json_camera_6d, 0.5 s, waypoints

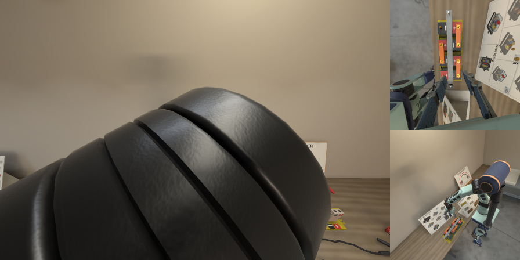R -142 369 504, -1 90 44, -25 -43 87, 48. Base. Camera 798, 0 -90 -44
{"arm": {"position": [-0.142, 0.369, 0.504], "rotation": [-0.969, 0.097, -0.226, -0.246, -0.433, 0.867], "gripper": 0.048}, "base": [0.000, 0.000, 0.000]}

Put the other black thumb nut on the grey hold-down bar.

{"arm": {"position": [-0.038, 0.303, 0.512], "rotation": [-0.950, 0.132, -0.283, -0.312, -0.420, 0.852], "gripper": 0.048}, "base": [0.000, 0.000, 0.000]}
